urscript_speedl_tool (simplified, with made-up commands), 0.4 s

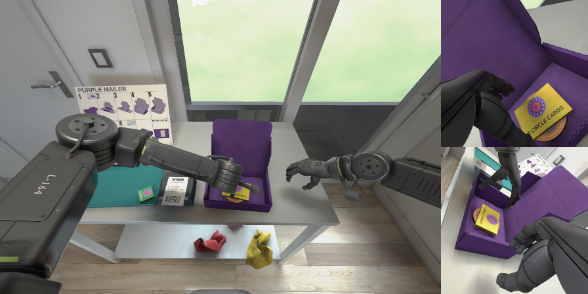R 252 472 303, -12 99 8, -83 -14 54, 40, tips 13 13 104, 18 66 105, 3 65 105, -11 66 102, -23 67 92. L 50 510 326, 0 100 0, -25 0 -97, 81, tips 12 8 104, 18 -86 105, 4 -87 105, -11 -88 102, -23 -87 86. Base. Head 0 45. Camera 1414, 0 71 71, 100 0 0

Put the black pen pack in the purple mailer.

right: speedl(in_tool([0.000, 0.000, 0.000, 0.00, 0.00, 0.00]), a=5)
right: rq_move(130)
right: set_thumb([0.000, 0.000, 0.000])
right: set_index([0.000, 0.000, 0.000])
right: set_middle([0.000, 0.000, 0.000])
right: set_ring([0.000, 0.000, 0.000])
right: set_little([0.000, 0.000, 0.000])
left: speedl(in_tool([-0.191, 0.110, -0.024, 0.00, -0.01, -0.08]), a=5)
left: rq_move(1)
left: set_thumb([0.000, 0.000, 0.000])
left: set_index([0.000, 0.000, 0.000])
left: set_middle([0.000, 0.000, 0.000])
left: set_ring([0.000, 0.000, 0.000])
left: set_little([0.000, 0.000, 0.000])
set_base([0.000, 0.000, 0.000])
set_head([0.00, 0.00])
